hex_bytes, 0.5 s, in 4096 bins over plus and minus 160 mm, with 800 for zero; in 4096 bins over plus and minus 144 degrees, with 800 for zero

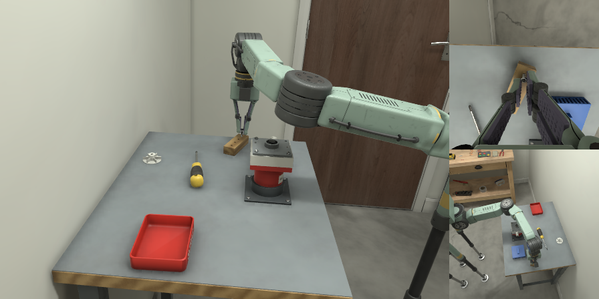R 71 413 1036, -1 100 -1, 100 1 -6, 8. Base. Camera 473, 2 43 90, 100 -4 0

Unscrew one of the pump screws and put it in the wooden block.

7FC801853800800800F47800800800
